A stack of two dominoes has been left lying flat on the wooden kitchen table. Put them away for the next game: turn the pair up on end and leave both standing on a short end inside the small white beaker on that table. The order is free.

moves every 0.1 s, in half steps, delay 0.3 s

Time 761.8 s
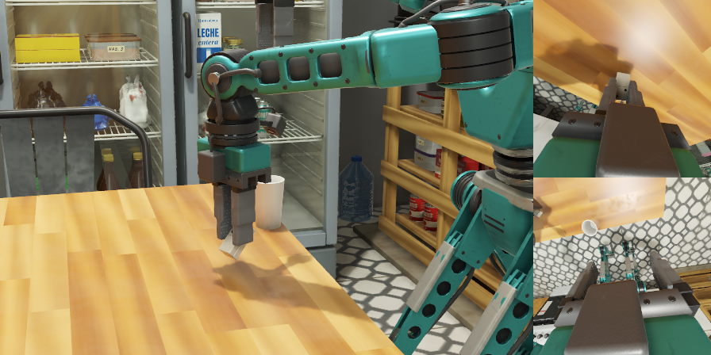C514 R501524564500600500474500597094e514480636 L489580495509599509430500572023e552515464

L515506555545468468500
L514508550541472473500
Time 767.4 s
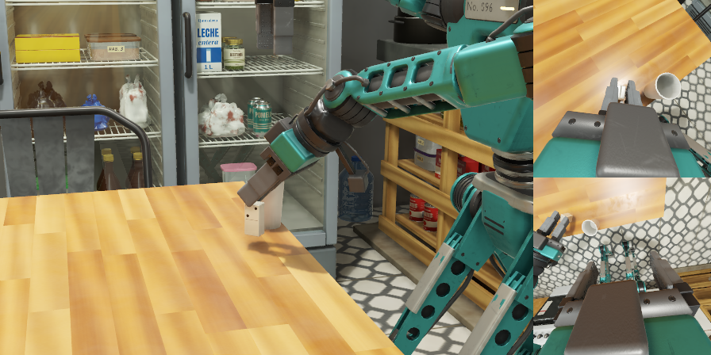C514 R501524564500600500474500597094e515481635 L492569517438570535549500587017e573511444

L519460574500528500500e470468524
L520486576500522500500
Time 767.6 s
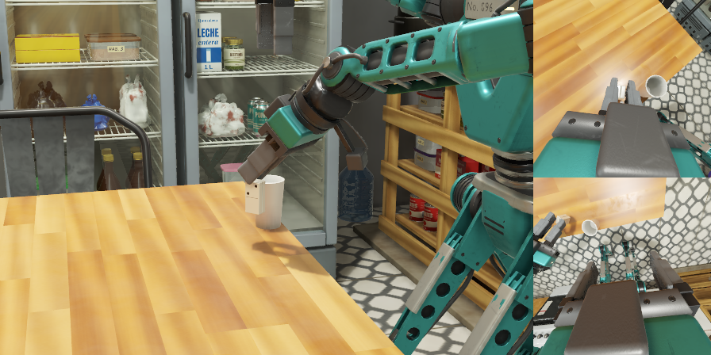C514 R502524564500600500474500597094e515481635 L493560520442570540557500582017e573506444

L517498562501516499500
L512502543501510499500
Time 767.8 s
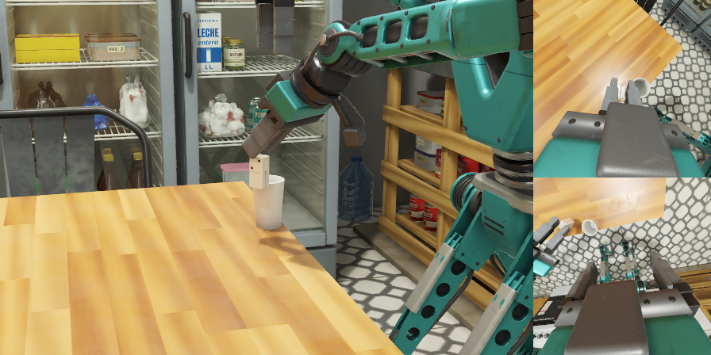C514 R502525564500600500474500597094e515482635 L495555528446571546566500575017e569502446

L507504522
hold
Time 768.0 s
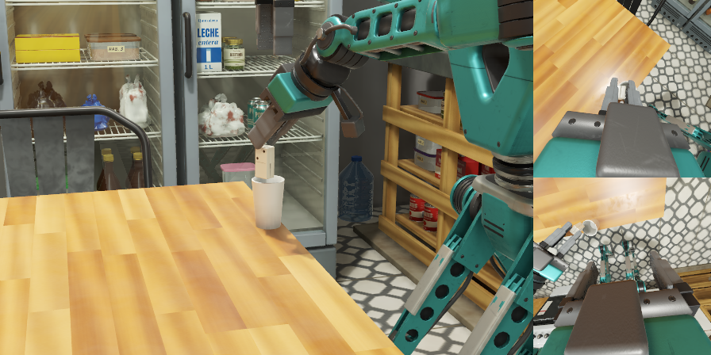C514 R501524564500600500474500597094e515482635 L496554534449571549570500572017e568502448

hold
hold
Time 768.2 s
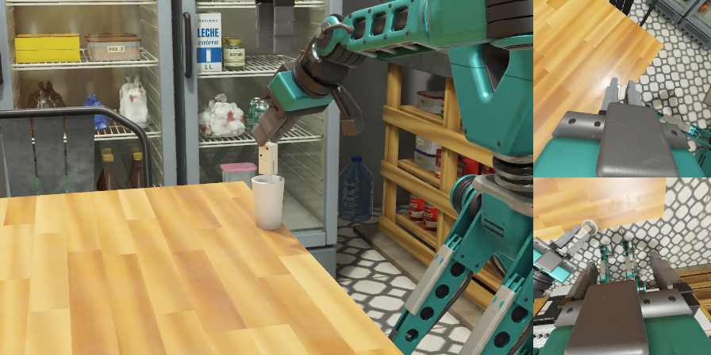C514 R502524564500600500474500597094e515482635 L498555538451571551572500569017e565502450

Re499492501 L499514499e494500500
L497530500
L499546501
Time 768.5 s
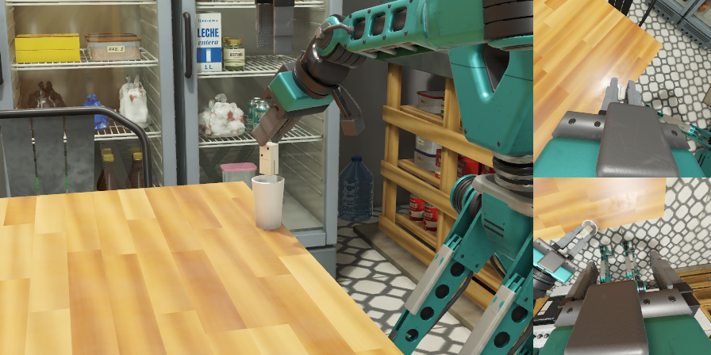C514 R502524564500600500474500597094e515482635 L498555538451571551572500570017e565502450

L501556501
L500548500
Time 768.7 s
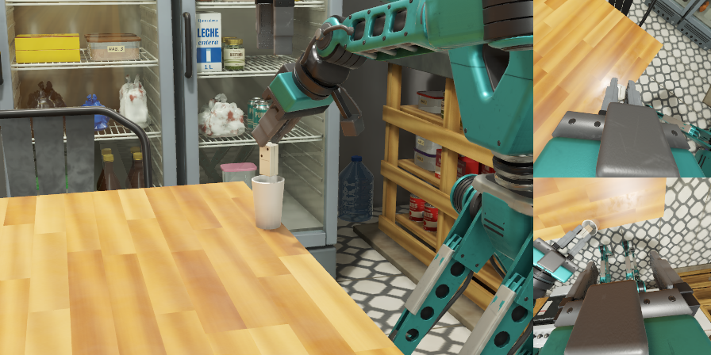C514 R502524564500600500474500597094e514481635 L497557538451571551572500570017e564503450

L501536499
L501524499
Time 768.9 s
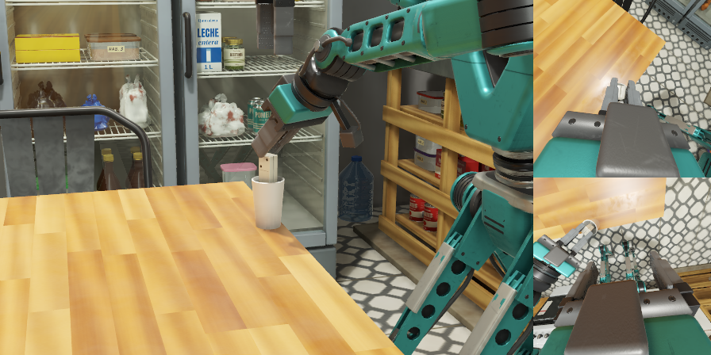C514 R501525564500600500474500597094e514481635 L497563538451571551572500570017e563507451

L500514500
hold
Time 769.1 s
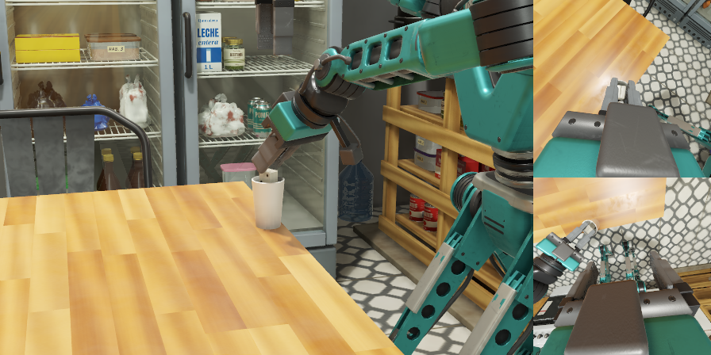C514 R501525564500600500474500597094e514481635 L497567538451571551572500570017e563508451

hold
hold
